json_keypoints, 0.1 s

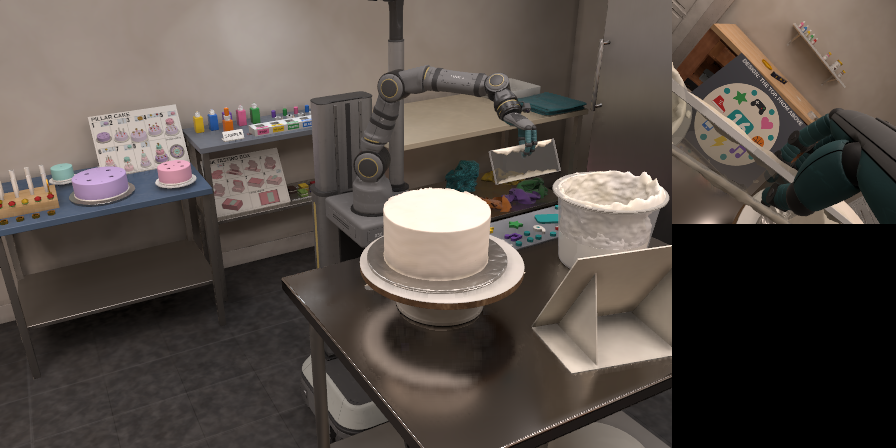R 536 213 333, 32 -6 -94, 93 -17 33, 0, tips 8 26 105, 18 37 99, 3 40 101. Base. Camera 1791 -907 895, -83 37 -42, 42 90 -4
{"arm": {"points": [497.4, 220.7, 446.2, 526.9, 214.9, 329.6, 545.8, 211.4, 336.3], "thumb": [8.2, 25.5, 105.0], "index": [17.9, 36.6, 99.5], "middle": [2.7, 40.4, 101.1]}, "base": [0.0, 0.0, 0.000]}

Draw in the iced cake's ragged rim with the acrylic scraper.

{"arm": {"points": [501.0, 278.9, 436.5, 521.7, 280.0, 317.9, 540.9, 282.0, 322.9], "thumb": [10.9, 41.2, 100.7], "index": [16.2, 30.2, 95.5], "middle": [3.8, 35.5, 98.1]}, "base": [0.0, 0.1, 0.000]}
